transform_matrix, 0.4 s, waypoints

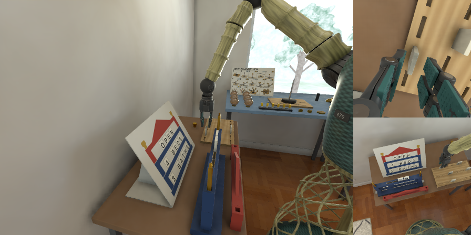R 622 -371 78, -1 0 -100, -99 15 1, 30. Camera 670 581 515, 13 -91 -39, -99 -13 -2
matrix: -0.154 -0.988 -0.014 0.622 -0.988 0.154 -0.005 -0.371 0.007 0.014 -1.000 0.078; gripper: 0.030

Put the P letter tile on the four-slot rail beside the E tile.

matrix: -0.153 -0.988 -0.014 0.622 -0.988 0.153 -0.004 -0.369 0.006 0.014 -1.000 0.037
